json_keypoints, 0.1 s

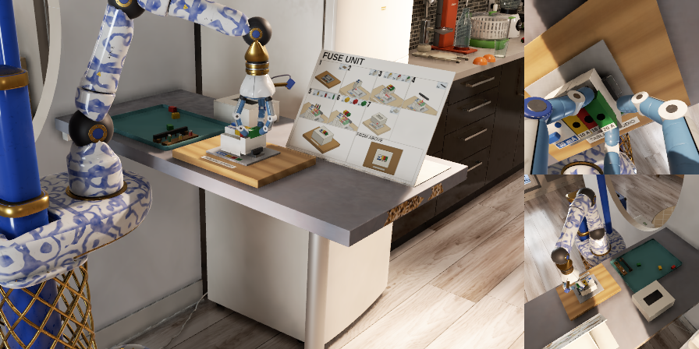R 369 -297 102, 0 -2 -100, -86 -51 2, 36, tips 0 -31 147, 13 8 142, -28 17 146. Base. Camera -803 -1394 614, 68 63 -37, 68 -73 1
{"arm": {"points": [369.0, -293.9, 221.9, 392.8, -282.5, 101.5, 344.2, -311.2, 102.4], "thumb": [0.0, -30.6, 146.8], "index": [13.0, 7.8, 142.1], "middle": [-28.3, 16.9, 146.3]}, "base": [0.0, 0.0, 0.000]}

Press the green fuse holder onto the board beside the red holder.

{"arm": {"points": [368.9, -294.0, 222.2, 386.2, -286.4, 102.0, 351.0, -307.3, 102.6], "thumb": [0.0, -19.0, 143.2], "index": [12.9, 7.7, 141.5], "middle": [-17.4, 2.5, 141.1]}, "base": [0.1, 0.1, 0.000]}
